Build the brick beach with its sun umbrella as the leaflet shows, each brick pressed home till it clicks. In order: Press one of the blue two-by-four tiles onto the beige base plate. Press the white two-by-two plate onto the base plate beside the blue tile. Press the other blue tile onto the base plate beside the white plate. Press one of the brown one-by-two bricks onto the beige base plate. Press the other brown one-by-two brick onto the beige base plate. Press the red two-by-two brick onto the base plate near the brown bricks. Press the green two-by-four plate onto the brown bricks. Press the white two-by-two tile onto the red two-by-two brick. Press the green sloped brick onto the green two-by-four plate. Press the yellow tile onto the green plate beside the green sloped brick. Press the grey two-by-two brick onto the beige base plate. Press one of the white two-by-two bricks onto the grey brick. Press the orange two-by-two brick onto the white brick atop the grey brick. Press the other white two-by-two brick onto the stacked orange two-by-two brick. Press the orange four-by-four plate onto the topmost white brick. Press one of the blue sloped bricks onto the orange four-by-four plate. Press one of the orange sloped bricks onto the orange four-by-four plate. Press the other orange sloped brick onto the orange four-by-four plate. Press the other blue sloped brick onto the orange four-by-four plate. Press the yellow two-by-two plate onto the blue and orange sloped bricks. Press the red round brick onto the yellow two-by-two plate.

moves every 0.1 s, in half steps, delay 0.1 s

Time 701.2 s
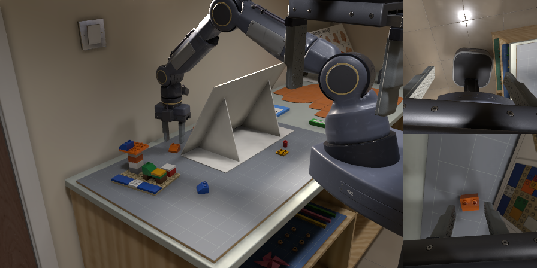C523 R473637552501600500593500462045e519527514 L536536356500600500445500583110e614483361

R502524500
R502512500
hold
hold
R502498498500500502460
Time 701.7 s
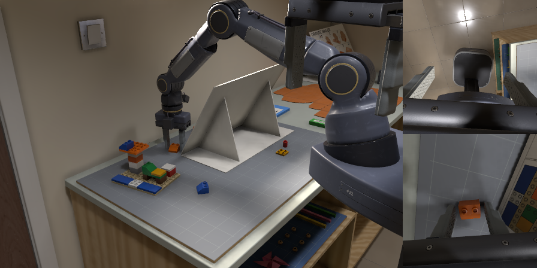C523 R473643552501600500593499463045e518531515 L536536356500600500445500583110e614483361

R502498498500500502460
R502496500500500500460
hold
R502498500500500500469
hold
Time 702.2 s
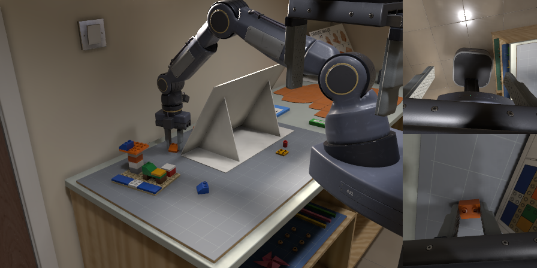C523 R473642552500600500593500463031e518531515 L536536356500600500445500583110e614483361

hold
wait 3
R502486498
R500472496500496500500
R495448484500486500500
R486426469500472500500
